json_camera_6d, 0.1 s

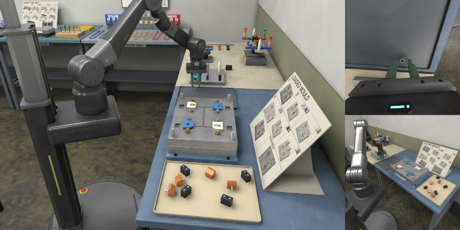R 134 -177 1631, 1 87 49, -100 3 -3, 28. Base. Camera 687, -2 -87 -49
{"arm": {"position": [0.134, -0.177, 1.631], "rotation": [0.044, 0.485, -0.873, -0.999, 0.033, -0.032], "gripper": 0.028}, "base": [0.000, 0.000, 0.000]}

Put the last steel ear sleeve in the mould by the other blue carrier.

{"arm": {"position": [0.134, -0.175, 1.634], "rotation": [0.044, 0.488, -0.872, -0.999, 0.034, -0.031], "gripper": 0.028}, "base": [0.000, 0.000, 0.000]}
